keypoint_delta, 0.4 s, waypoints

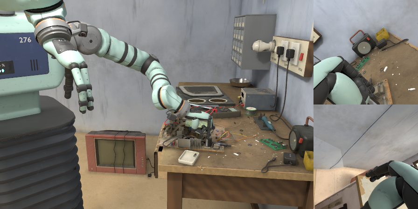R -152 135 472, 0 100 0, 61 0 -79, 81, tips 13 -10 103, 18 89 104, 3 90 105. L 173 372 823, 32 94 -9, -95 31 -5, 0, tips 18 -38 68, 14 -40 105, 5 -37 63. Camera 422, 0 30 96, 100 1 0

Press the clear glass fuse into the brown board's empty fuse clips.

R499500500501500500501500500 L497522498505499503505499502t500500500i500500500m500500500
